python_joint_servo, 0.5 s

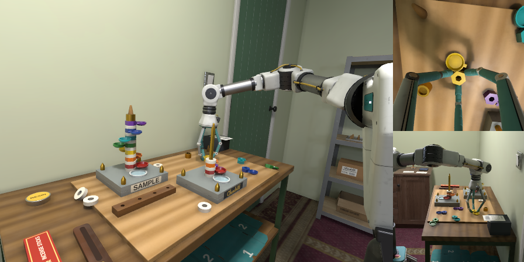R joints 121 47 -124 87 -74 74 64, 606 -258 26, 0 0 -100, -86 52 0, 30, tips 0 -21 199, 19 10 199, -19 11 199. Torso joints 235. Base. Camera 153 497 310, 55 -81 -18, -82 -57 7
arm.servo_j([2.106, 0.828, -2.167, 1.515, -1.297, 1.291, 1.116])
arm.gripper.move(0.030)
arm.move_thumb(0.000, -0.021, 0.199)
arm.move_index(0.019, 0.010, 0.199)
arm.move_middle(-0.019, 0.011, 0.199)
torso.move(0.235)
base.move(0.000, 0.000, 0.000)

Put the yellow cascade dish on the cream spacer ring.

arm.servo_j([2.174, 0.828, -2.124, 1.553, -1.270, 1.378, 1.039])
arm.gripper.move(0.013)
arm.move_thumb(0.000, -0.014, 0.198)
arm.move_index(0.009, 0.006, 0.197)
arm.move_middle(-0.010, 0.006, 0.196)
